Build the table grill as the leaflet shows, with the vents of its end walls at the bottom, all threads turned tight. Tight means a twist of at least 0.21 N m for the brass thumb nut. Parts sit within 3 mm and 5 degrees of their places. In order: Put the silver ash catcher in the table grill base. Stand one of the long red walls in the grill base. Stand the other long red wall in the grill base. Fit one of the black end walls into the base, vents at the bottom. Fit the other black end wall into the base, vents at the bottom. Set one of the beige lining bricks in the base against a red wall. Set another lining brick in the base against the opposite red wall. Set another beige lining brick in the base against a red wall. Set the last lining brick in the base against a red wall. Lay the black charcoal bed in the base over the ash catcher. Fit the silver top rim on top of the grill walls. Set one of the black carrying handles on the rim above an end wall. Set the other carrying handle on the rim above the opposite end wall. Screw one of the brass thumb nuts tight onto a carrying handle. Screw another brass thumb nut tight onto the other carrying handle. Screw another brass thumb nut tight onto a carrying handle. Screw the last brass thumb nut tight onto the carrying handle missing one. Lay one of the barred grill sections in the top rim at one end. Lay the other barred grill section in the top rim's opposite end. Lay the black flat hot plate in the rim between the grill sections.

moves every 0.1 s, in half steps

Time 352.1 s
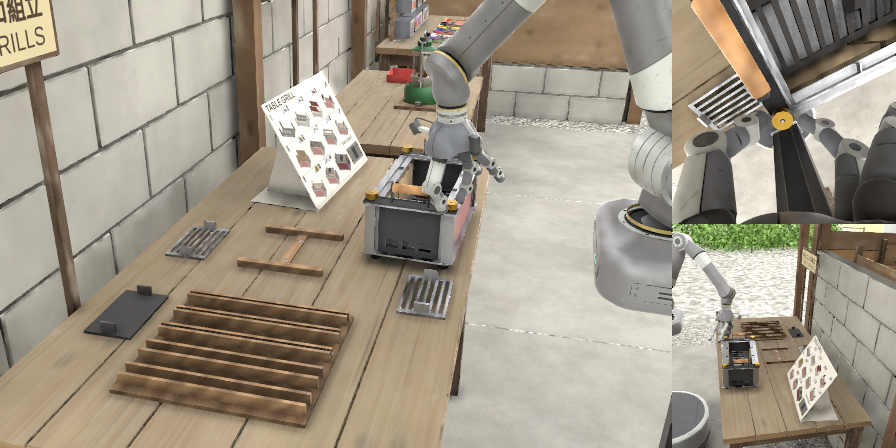C525 R564645587509599508574488566035t500469676i530622659m500528678r470623658e605513522

Ri500502498r500501499
R500486500t500492500i500505496m500509500
R500460500t500483500m500518500
R497440492500490500500t500476500i500502498m500524500
R491436479500474500500t500473500m500527500
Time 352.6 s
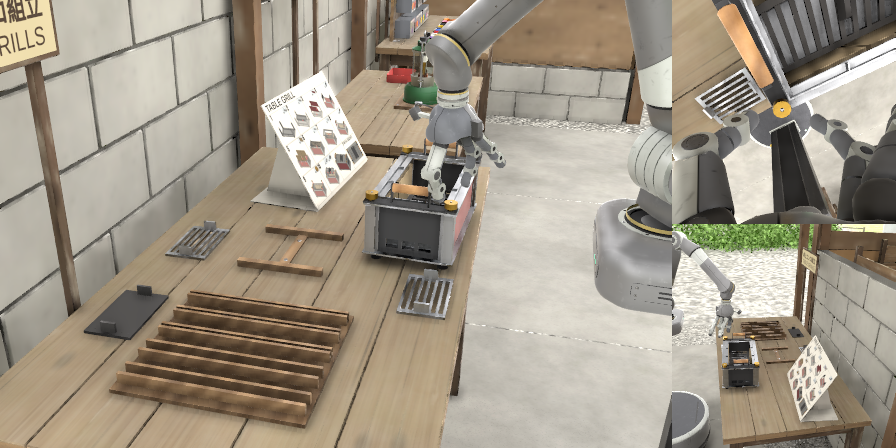C525 R563635585508599509570488571072t500452676i530625657m500547678r470624657e612510522

R484450470498456500500t500472500m500527500
R484472470498436500500t500470500m500527500
R487488474498424500500t500471500m500527500
R488494473498420500500t500477499m500521499
R489498475498422500500t500485499m500512499
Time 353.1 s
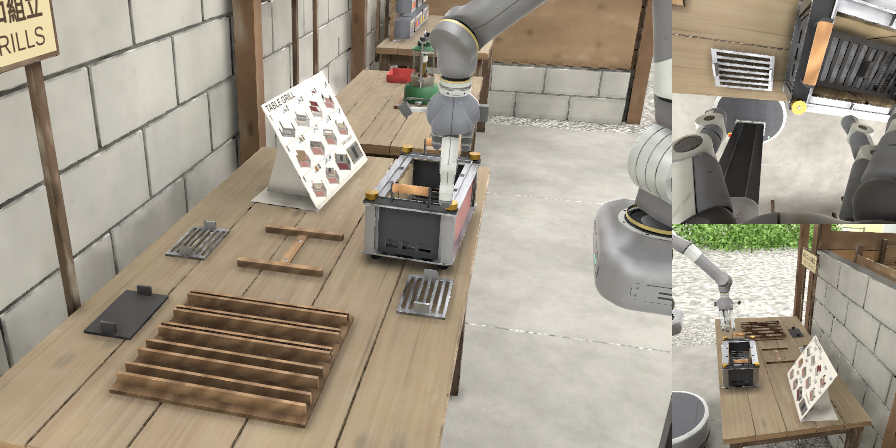C525 R559629578501599511511489599152t500411676i530625657m500588678r470624657e627507524

R489500477498422498500t500494500
R489500479498422498500t500498499
R491500479496422501500
R491500481496422501500
R490502481498422498500t500499500
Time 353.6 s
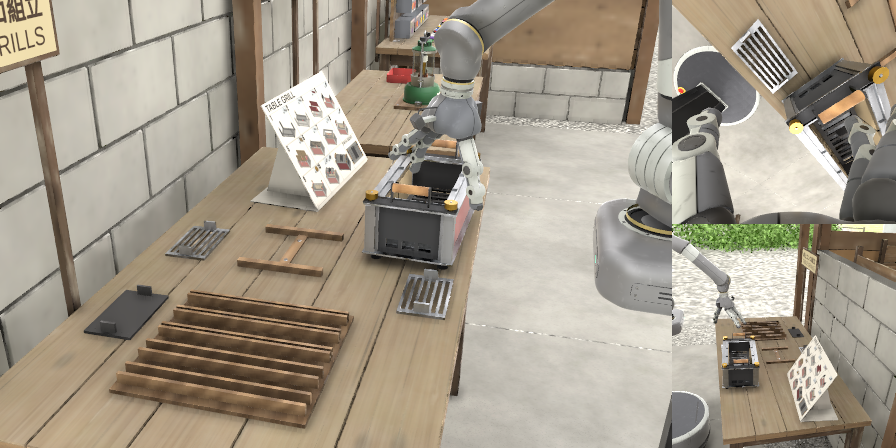C525 R556630572495600507440492579152t500408676i530625657m500591678r470624657e631506525

R490502481498422498500
R490502481498422498500
R491504481498422500500
R490506481500422500500
R490506481500422498500
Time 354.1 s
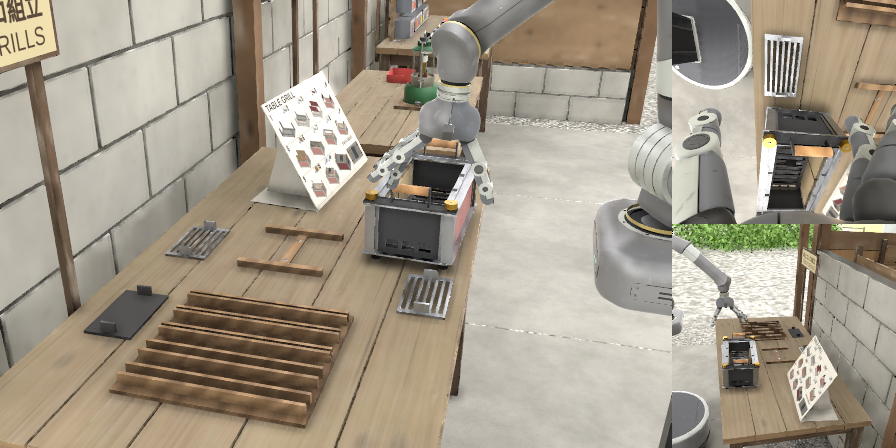C525 R553631566493600501401493516152t500407676i530625657m500591678r470624657e630506525

R490506481500422498500
R490508483500422498500
R492512483500422498500
R492514483500422498500
R490518485502422498500
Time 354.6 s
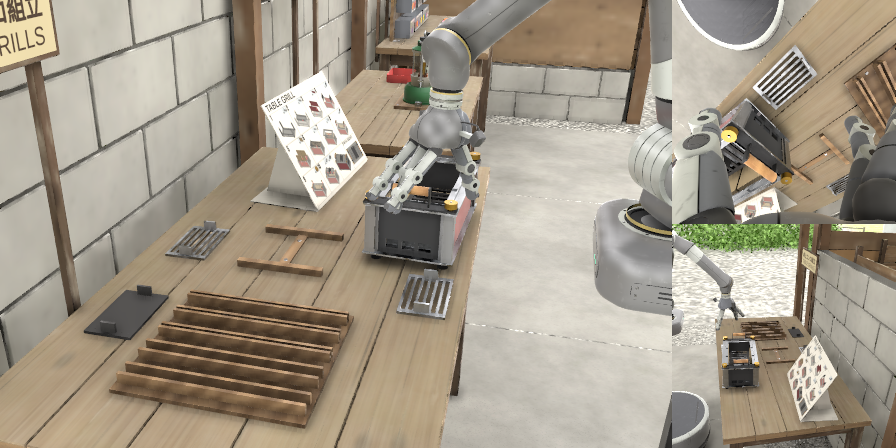C525 R551634561496600498418496443152t500407676i530625657m500591678r470624657e625507524

R492522487502422498500e470506490
R494526487502422498500
R495536491500428500500
R498552496500438500500
R498576498502458500500
